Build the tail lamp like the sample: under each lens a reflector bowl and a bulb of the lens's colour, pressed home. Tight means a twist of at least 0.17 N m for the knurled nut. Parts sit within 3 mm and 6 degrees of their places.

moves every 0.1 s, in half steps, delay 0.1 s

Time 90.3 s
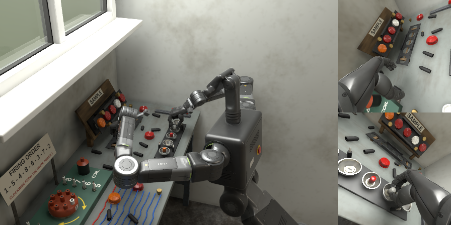C531 R518769669493600501403493522009t515534623i524560625m505556625r490543556l478542551e616718698 L453744599500600500553500415074t515498624i524409625m506409625r490460566l479461560e469713501

R502508498500512500500i498486494m500491496
R502508498500516500500
hold
hold
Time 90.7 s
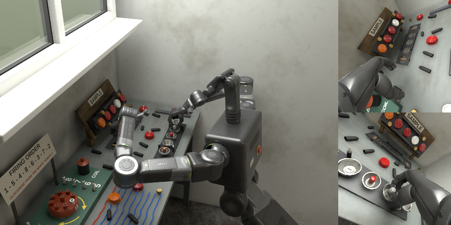C531 R518769669493600501404493526008t515534623i525559625m505556625r490543556l478542551e616719698 L453744599500600500553500415074t515498624i524409625m506409625r490460566l479461560e469713501

hold
R502510498t502525490i496484494m500489495
R504512498t502526489m500488494
R504516498
R504520498i497483493
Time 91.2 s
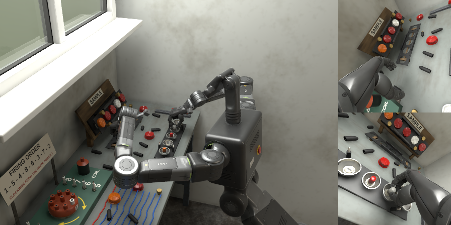C531 R518769669492600501404492526008t515535623i524559625m505556625r490543556l478542551e616719698 L453744599500600500553500415074t515498624i524409625m506409625r490460566l479461560e469713501

R504522498498500496500
R506524500
R504524500t503526489i496485494m500487493
hold
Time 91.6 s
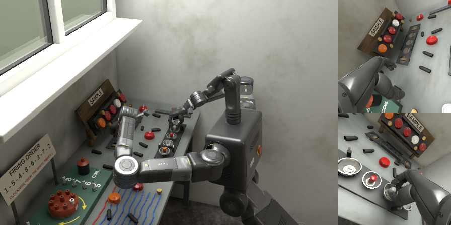C531 R518769669492600501404492526007t515535623i526559625m505556625r490543556l478542551e616719698 L453744599500600500553500415074t515498624i524409625m506409625r490460566l479461560e469713501

hold
Rt503527488m500486493
R504522498
R506524498
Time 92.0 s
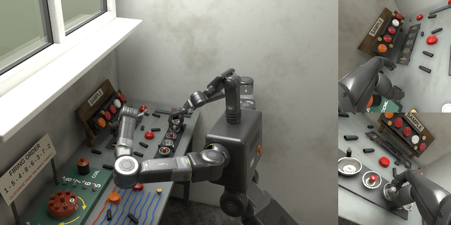C531 R518770669492600501404492526007t516536623i525560625m505556625r490543556l478542551e616719698 L453744599500600500553500415074t515498624i524409625m506409625r490460566l479461560e469713501

R506526498
R506528498
R506530498
hold
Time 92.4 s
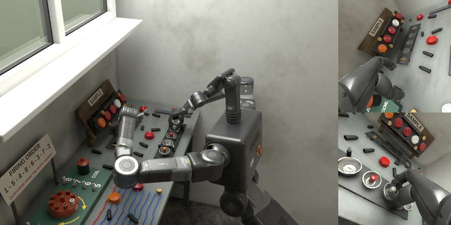C531 R518770669492600502404492526007t516536622i525561625m505556625r490543556l478542551e616719698 L453744598500600500553500415074t515498624i524409625m506409625r490460566l479461560e469713501

R506528500
hold
hold
R502514498
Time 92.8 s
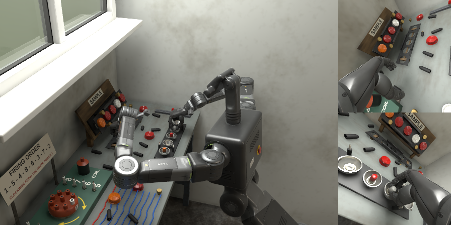C531 R518771669492600501404492526007t516537622i526561625m506556624r490543556l478542551e616719698 L453744599500600500553500415074t515498624i524409625m506409625r490460566l479461560e469713501

R502510498
R500504498
R500500498
R500496498
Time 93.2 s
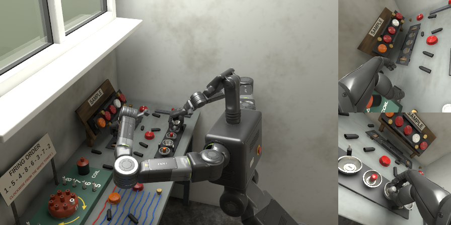C531 R518771669493600501404493526007t516536622i526561625m506556625r490543556l478542551e616719698 L453744599500600500553500415074t515498624i524409625m506409625r490460566l479461560e469713501

R500492498
hold
hold
R500494498t502520492i496487496m500489494
R500496498t500507498i499496499m500496498
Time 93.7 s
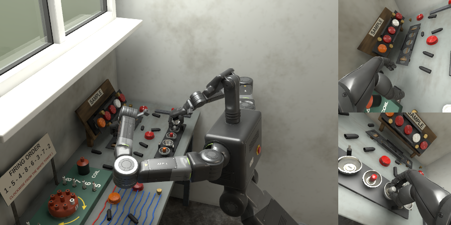C531 R518771669494600501404494526007t516536623i526561626m506556625r490543556l478542551e616719698 L453744599500600500553500415074t515498624i524409625m506409625r490460566l479461560e469712501

Rt500499500i500501500m500501500
R500492496t500499500
R500482498t500499500i500502500m500502500e496490500
R500472498t500499500i500502500m500502500e498486500
R500458508500512500500t500495500i500505500m500507500r500499501l500499501
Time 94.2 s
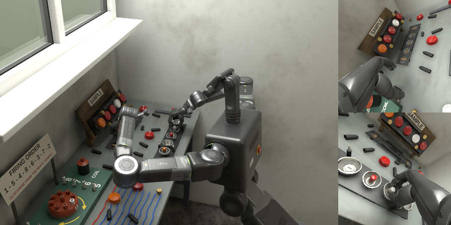C531 R518769669494600501404494526012t516533623i526563626m506558626r490543556l478542551e616718698 L453744599500600500553500415074t515498624i524409625m506409625r490460566l479461560e469712501

R501452520498524500500t499492501i499506500m500510500r500499502l501497503
R499456538498534498500r500498506l501497504
R498470552498538498500i498502500r500499504l501499505
R498482560498540498500r500497504l500500503
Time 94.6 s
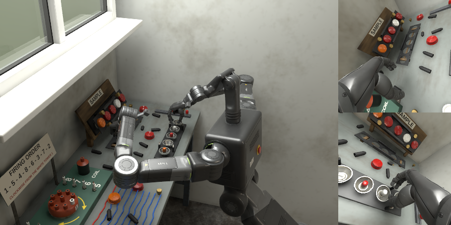C531 R518761673494600501408495540026t515527624i525569626m506567626r490542559l478540553e615716698 L453744599500600500553500415074t515498624i524409625m506409625r490460566l479461560e469712501

R498490564498542498500r500499505l500500502
R498492564500542498500l500500502
R498494564500542498500r500501503
R498496564500542498500l500500502
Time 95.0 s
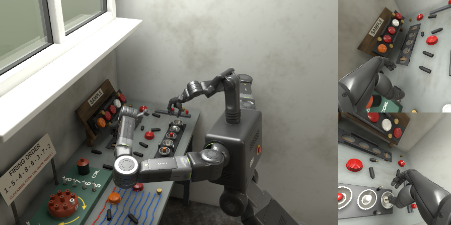C531 R517758686496600500423497564029t515525624i524569626m506569626r490540565l478539557e613715699 L453744599500600500553500415074t515498624i524409625m506409625r490460566l479461560e469712501

R498498564498540498500
R498498564500540498500
R498498562500540498500l501500501e478494503
R498500564500542498500e474494503
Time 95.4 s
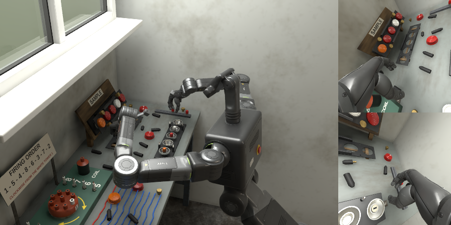C531 R517758700497600500445499583029t515525624i524569626m506569626r490540566l478539559e609715699 L453744599500600500553500415074t515498624i524409625m506409625r490460566l479461560e469712501

R498500562500542498500e468492501
R498504562500540498500e468498501
R498506560500540498500
R498520558500540498500
